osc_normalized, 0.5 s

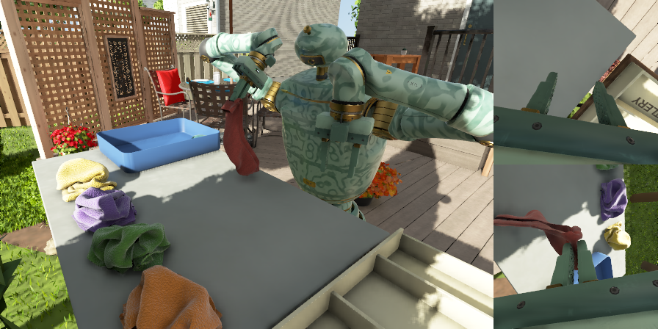R 439 -105 1071, 62 0 -79, 79 1 62, 7. L 444 288 972, 0 0 -100, -35 94 0, 50. Base. Camera 975 620 1232, -58 -72 -39, -78 62 1

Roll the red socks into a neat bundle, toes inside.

[0.364, -0.026, -0.313, -0.006, 0.176, -0.002, 0.87, 0.000, 0.000, 0.000, 0.000, 0.000, 0.000, 0.09, 0.000, 0.000, 0.000]
